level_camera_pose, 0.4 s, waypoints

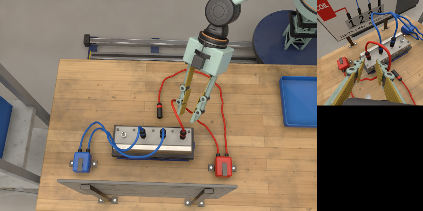R 93 1015 367, -25 74 -63, -78 24 58, 40. Camera 1184, -1 93 36, 100 1 0
R523754342475574437422524558040

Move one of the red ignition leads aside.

R521753348480577440454547575040
